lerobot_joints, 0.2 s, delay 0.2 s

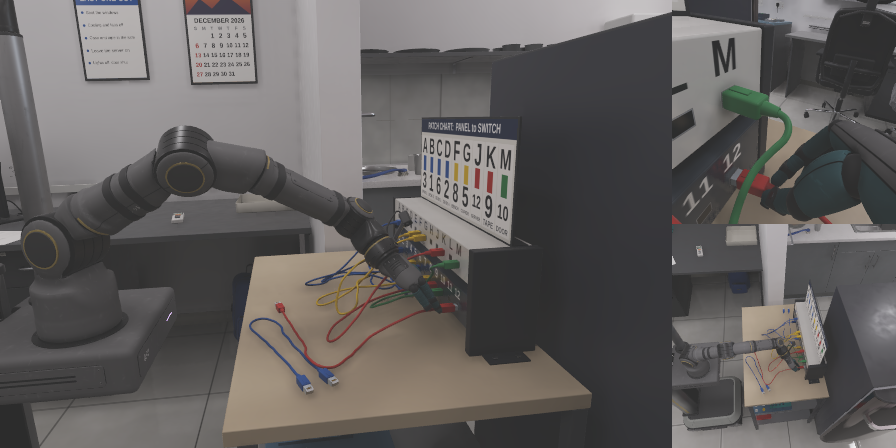R joints 20 54 38 76 87 -59 -24, 679 -67 69, 61 1 -79, 1 -100 -1, 0, tips 13 32 105, 13 50 105, 6 37 63. Torso joints 484. Base. Camera 433 -774 394, 10 97 -23, 99 -11 -3
{"j1.pos": 19.6, "j2.pos": 54.5, "j3.pos": 37.6, "j4.pos": 75.7, "j5.pos": 86.7, "j6.pos": -59.5, "j7.pos": -23.6, "grip.pos": 0, "thumb_x.pos": 12.5, "thumb_y.pos": 32.0, "thumb_z.pos": 104.9, "index_x.pos": 13.2, "index_y.pos": 50.3, "index_z.pos": 105.1, "middle_x.pos": 5.6, "middle_y.pos": 36.7, "middle_z.pos": 62.5, "t1.pos": 483.7, "forward.pos": 0.0, "left.pos": 0.0, "turn_left.pos": 0.0}

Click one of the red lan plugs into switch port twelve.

{"j1.pos": 18.7, "j2.pos": 56.3, "j3.pos": 37.4, "j4.pos": 72.3, "j5.pos": 87.1, "j6.pos": -59.6, "j7.pos": -25.4, "grip.pos": 0, "thumb_x.pos": 14.7, "thumb_y.pos": 50.0, "thumb_z.pos": 96.5, "index_x.pos": 16.2, "index_y.pos": 33.0, "index_z.pos": 98.0, "middle_x.pos": 5.6, "middle_y.pos": 36.6, "middle_z.pos": 59.5, "t1.pos": 483.7, "forward.pos": 0.0, "left.pos": 0.0, "turn_left.pos": 0.0}
